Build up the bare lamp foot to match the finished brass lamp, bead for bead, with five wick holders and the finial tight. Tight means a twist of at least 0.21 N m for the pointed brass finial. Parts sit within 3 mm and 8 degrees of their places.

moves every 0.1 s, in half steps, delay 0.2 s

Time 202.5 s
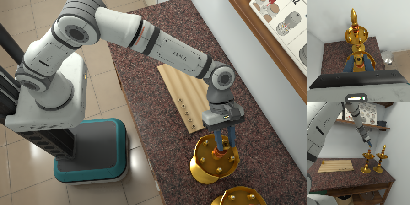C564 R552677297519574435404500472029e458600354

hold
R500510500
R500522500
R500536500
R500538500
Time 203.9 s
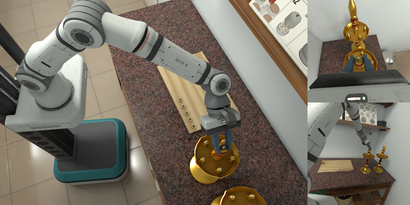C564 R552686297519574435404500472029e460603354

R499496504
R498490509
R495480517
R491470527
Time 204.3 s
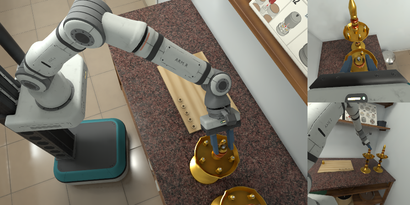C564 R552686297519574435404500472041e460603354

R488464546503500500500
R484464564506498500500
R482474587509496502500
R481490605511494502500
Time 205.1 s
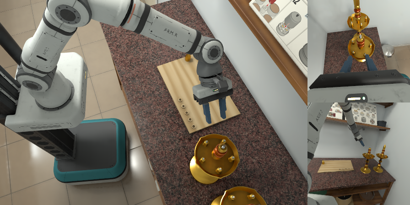C564 R548677320520578441405501469041e451594364

R491548633516488509500
R491552631516490509500
R492554629514490508500
R492558629514490508500
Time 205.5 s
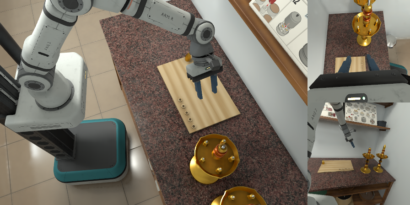C564 R545686351520586454408500460048e451594373

R492560629515492511500
R495562626515492511500
R496564625516492509500
R496566625514494508500
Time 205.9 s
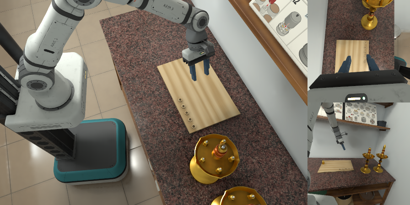C564 R543698378517591463411499454048e455598383

R496566622514496508500
R498570620516498509500
R500572620517500508500
R502572619519502506500
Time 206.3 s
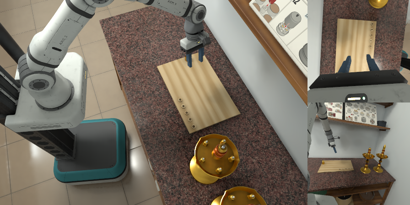C564 R542711403513595473413497450048e461606393

R503572612520504508500
R503570600520506508500
R505568583520510508500
R504562566519512506500
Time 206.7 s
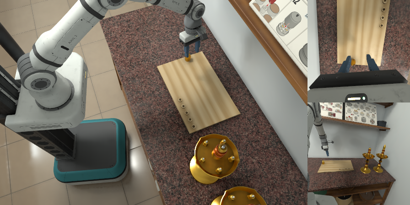C564 R543726428507599485413498451048e467619404

R505552545517510505500
R504542525513508504500
R503530511
R502518504503502500500
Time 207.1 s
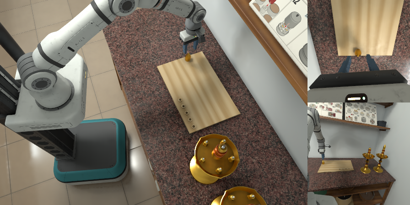C564 R543739442501600497410500457048e472631409

R500508500
hold
hold
hold
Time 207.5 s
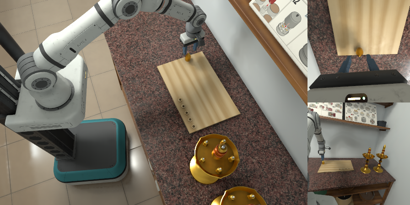C564 R544743444500600500409500459048e474634410

R500504500
R497512500
R496524499
R496532499
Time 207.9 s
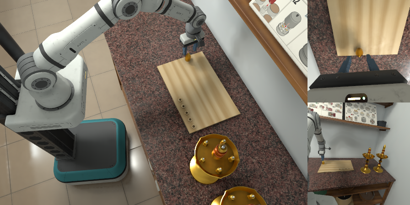C564 R544744443500600500409500459048e474634410

R499540499
R500544500
R500542500
R500534500
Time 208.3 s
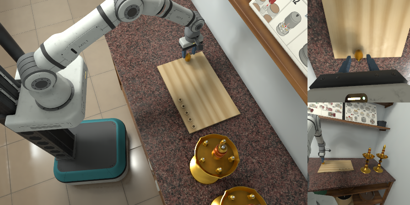C564 R543751443500600500409500459048e475637410

R497524500
R499514499
hold
R500502500
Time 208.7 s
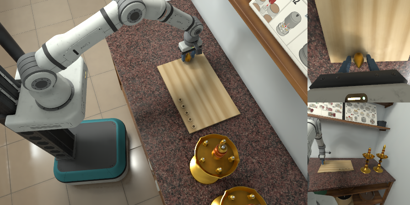C564 R543757443500600500409500459048e477642411

R500500500500500500472
hold
hold
hold
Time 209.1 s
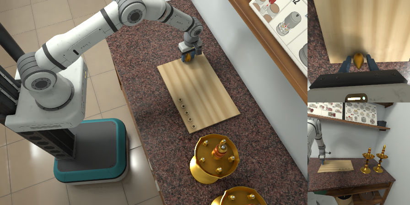C564 R543758443500600500409500459043e477643411

hold
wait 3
R499490501
R500478500
R500458497
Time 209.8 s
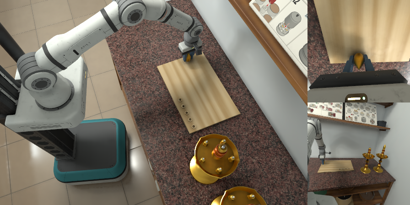C564 R543758443500600500409500459030e477643411

R498442487
R496426469
R495418446500498500500
R493416420
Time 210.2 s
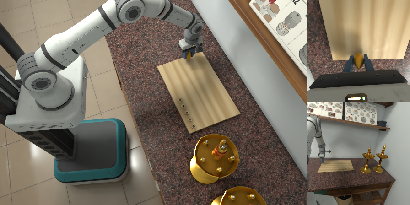C564 R543751442500600500409500459030e476638410

R490416398500496500500
R490418384499494501500
R491418380499494501500
R492420379499494501500
